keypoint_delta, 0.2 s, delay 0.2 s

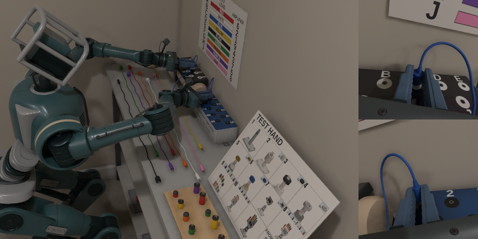R 169 857 1468, 85 15 50, 50 1 -86, 10. L 100 824 1684, 98 14 10, 10 0 -99, 16. Base. Camera 951, 3 56 83, 100 -5 0

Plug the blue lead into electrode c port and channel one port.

R503519501504512490494512508 L505518501496514516499514485 B500500500
